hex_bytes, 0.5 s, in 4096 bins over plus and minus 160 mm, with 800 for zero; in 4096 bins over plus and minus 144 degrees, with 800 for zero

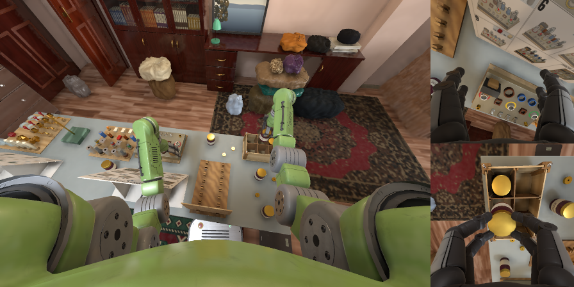R 310 695 510, 0 100 0, -12 0 -99, 31, tips 19 -24 146, 18 23 146, -18 22 145, -18 -23 146. L -276 707 353, 0 100 0, -95 0 -31, 126, tips 18 74 147, 18 -74 147, -18 -74 147, -18 74 147. Base. Camera 874, 0 85 52, 100 0 0

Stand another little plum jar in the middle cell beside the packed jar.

805805A83800800800DF0800800800800800800800800800800800800800800800800800800000800800800800800800800800800800800800800800800
